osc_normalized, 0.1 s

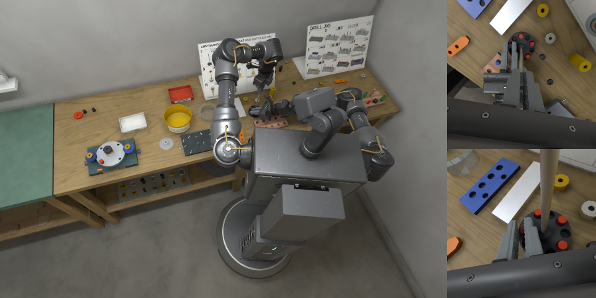R 554 120 42, 32 70 -64, 91 -42 0, 10. L 579 103 196, 0 0 -100, 80 -60 0, 7. Base. Camera -361 281 1244, 48 -1 -88, 7 -100 4

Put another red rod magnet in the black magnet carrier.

[0.000, 0.000, 0.000, 0.000, 0.000, 0.000, 0.85, 0.000, 0.000, 0.000, 0.000, 0.000, 0.000, 1.00, 0.000, 0.000, 0.000]
